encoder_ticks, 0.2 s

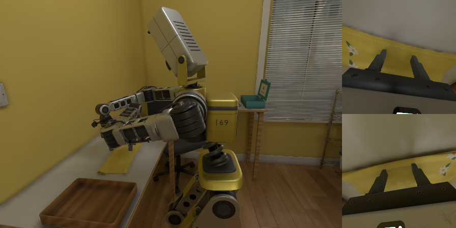R joints 83 30 -92 81 92 -89 -133, 477 -146 846, -16 0 -99, 5 -100 0, 61. L joints 72 -14 -85 78 62 -96 92, 372 -152 847, 15 1 -99, -5 100 0, 61. Torso joints 368. Base. Camera 16 755 1302, 14 -95 -29, -99 -14 -4
2993,2393,996,2969,3094,1034,540,61,2863,1894,1080,2936,2750,961,3096,61,368,0,0,2048

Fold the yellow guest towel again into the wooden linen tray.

2985,2395,994,2973,3088,1041,543,61,2858,1894,1075,2934,2745,967,3096,61,368,0,0,2048
